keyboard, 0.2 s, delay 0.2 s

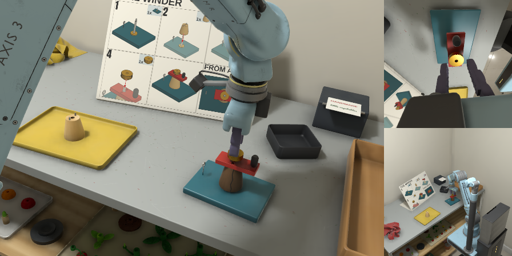R 111 353 557, 0 100 0, -28 0 -96, 33. Base. Camera 1287, 4 52 85, 100 -7 0

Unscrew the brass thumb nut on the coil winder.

> d5 f1 s6 e25
